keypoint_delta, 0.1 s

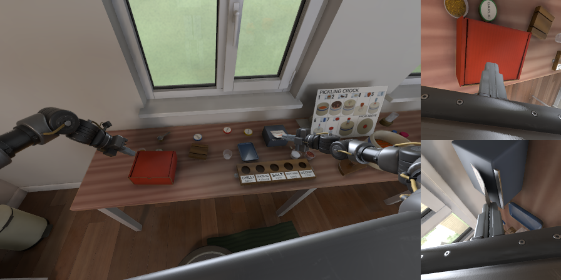R 403 652 569, -56 52 65, 6 80 -59, 0. L -356 592 418, 42 89 19, 91 -42 -9, 0. Base. Camera 762, 0 77 64, 100 0 0

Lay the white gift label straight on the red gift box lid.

R498469498500504498500497503 L500499499504499499496503500 B500500500
